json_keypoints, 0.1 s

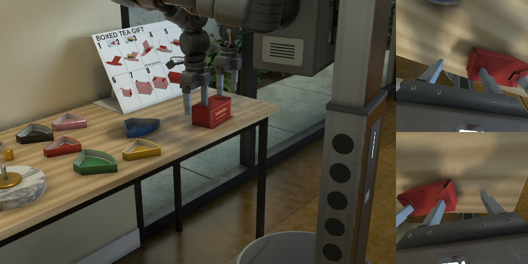R 355 -72 83, 1 8 -100, -1 -100 -8, 84. L 357 121 80, 0 -1 -100, -1 -100 1, 84. Base. Camera -482 1398 624, 51 -77 -38, -84 -54 -2
{"right": {"points": [354.8, -82.2, 202.9, 356.2, -20.5, 87.6, 354.7, -123.9, 78.9]}, "left": {"points": [356.9, 122.8, 200.2, 356.3, 69.2, 80.9, 357.8, 173.4, 79.5]}, "base": [0.0, 0.0, 0.000]}

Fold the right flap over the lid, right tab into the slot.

{"right": {"points": [355.1, -78.0, 201.8, 356.4, -19.2, 85.0, 354.9, -122.8, 79.0]}, "left": {"points": [357.2, 121.8, 197.2, 356.4, 69.0, 77.4, 357.9, 173.5, 77.0]}, "base": [-0.1, 0.0, 0.000]}
